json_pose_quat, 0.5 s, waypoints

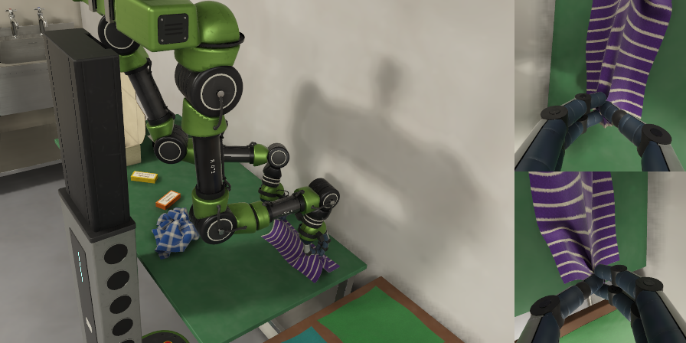R 482 -286 96, 44 0 -90, 90 -4 44, 0, tips 0 -5 144, 12 2 145, -12 -2 145. L 491 -79 97, 38 -13 -92, -93 -6 -37, 0, tips 0 8 145, 12 -2 147, -12 -3 146. Base. Camera -432 -1029 1071, 55 65 -52, 80 -60 9
{"right": {"position": [0.482, -0.286, 0.096], "rotation": [0.159, 0.702, 0.674, 0.163], "gripper": 0.000, "thumb": [0.000, -0.005, 0.144], "index": [0.012, 0.002, 0.145], "middle": [-0.012, -0.002, 0.145]}, "left": {"position": [0.491, -0.079, 0.097], "rotation": [0.086, -0.705, 0.679, -0.186], "gripper": 0.000, "thumb": [0.000, 0.008, 0.145], "index": [0.012, -0.002, 0.147], "middle": [-0.012, -0.003, 0.146]}, "base": [0.000, 0.000, 0.000]}

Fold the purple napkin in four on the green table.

{"right": {"position": [0.482, -0.286, 0.098], "rotation": [0.162, 0.702, 0.674, 0.165], "thumb": [0.000, 0.019, 0.128], "index": [0.012, -0.017, 0.133], "middle": [-0.012, -0.020, 0.134]}, "left": {"position": [0.491, -0.079, 0.100], "rotation": [0.091, -0.703, 0.679, -0.189], "thumb": [0.000, -0.007, 0.138], "index": [0.012, 0.011, 0.141], "middle": [-0.012, 0.005, 0.141]}}
